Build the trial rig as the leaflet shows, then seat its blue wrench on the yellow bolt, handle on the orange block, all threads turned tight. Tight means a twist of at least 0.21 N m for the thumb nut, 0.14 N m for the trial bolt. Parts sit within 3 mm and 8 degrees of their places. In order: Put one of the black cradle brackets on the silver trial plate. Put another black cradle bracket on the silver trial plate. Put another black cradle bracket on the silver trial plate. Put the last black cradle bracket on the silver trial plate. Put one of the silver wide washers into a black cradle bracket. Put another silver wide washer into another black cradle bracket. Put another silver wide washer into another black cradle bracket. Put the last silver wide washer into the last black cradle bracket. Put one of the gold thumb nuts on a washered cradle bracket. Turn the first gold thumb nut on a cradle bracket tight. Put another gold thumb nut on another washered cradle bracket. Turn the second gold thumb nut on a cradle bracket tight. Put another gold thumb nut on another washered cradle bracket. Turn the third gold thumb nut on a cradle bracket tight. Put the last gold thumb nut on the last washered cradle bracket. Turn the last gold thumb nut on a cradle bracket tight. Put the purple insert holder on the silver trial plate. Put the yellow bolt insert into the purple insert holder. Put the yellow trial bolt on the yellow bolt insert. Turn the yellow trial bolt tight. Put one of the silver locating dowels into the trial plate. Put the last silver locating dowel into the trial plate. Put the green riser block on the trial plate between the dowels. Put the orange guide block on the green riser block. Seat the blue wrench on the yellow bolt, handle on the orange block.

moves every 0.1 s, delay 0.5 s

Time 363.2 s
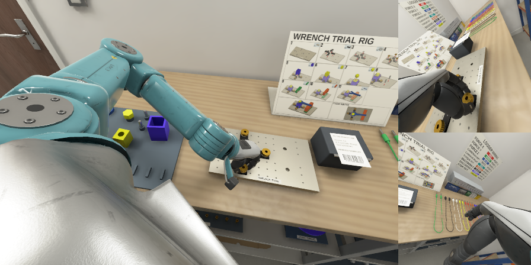C550 R638544255500600501577500564096t515488623i521606624m504606625e603501167 L533620318505600502410505456018t516469623i524435625m506436624e451554350 E550550

L501500500499527500500
L500500500499523500500
L500500500500520500500e510491502
L501500500500519500500t502468486i498517494m500513494
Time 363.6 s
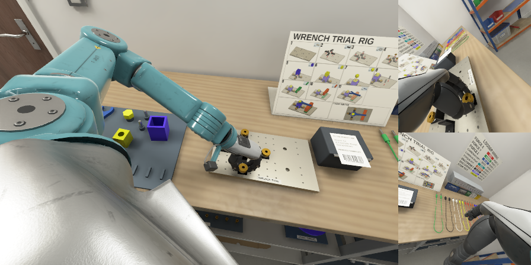C550 R638544255500600501577500564096t515488623i521606624m504606625e603501167 L533620318504600500400504506018t516469624i523435625m505437624e447546350 E550550

L500500499500520500500t501475490i499514495m501510496e504506501
L500500499500524500500t501474490
L500500499500529500500t502475490i498513496
L500500499500538500500t503474490i497513496
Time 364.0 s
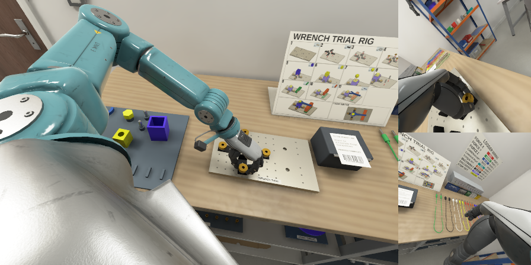C550 R638544255500600501577500564096t515488623i521606624m504606625e603501167 L533620318504600497409505542018t516469624i523435625m505437624e451539351 E550550

L500500499500546500500t504470487i497515495m499513494
L500500499499552500500t505467485i497517494m499515493e545509498
L500500499499555500500t505465484i497518493m499516493
L500500498500556500500t506465484e553503492
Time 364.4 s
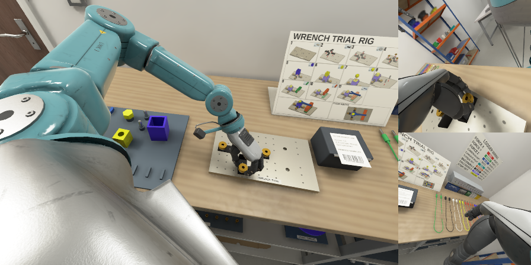C550 R638544255500600501577500564096t515488623i521606624m504606625e603501167 L534620318503600497427505568018t514469624i525436625m507436624e455543352 E550550

L500500498501557500500
L499499498501557500500e550498485
L499500498501556500500e546493483
L498500499501556501500
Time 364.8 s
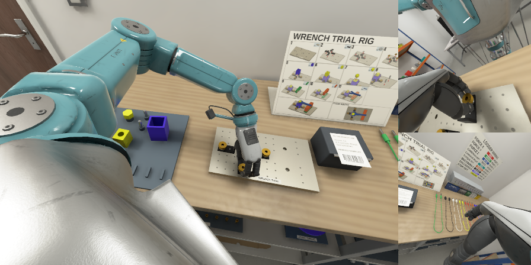C550 R638544255500600501577500564096t515488623i521606624m504606625e603501167 L534621318501600495487505599018t513469624i524436625m506436624e472548351 E550550

L498500500501555501500e534492483
L498500500501546501500t501464483m499512494
L498499501502533500500
L498499502501518500500t496464483m500510495
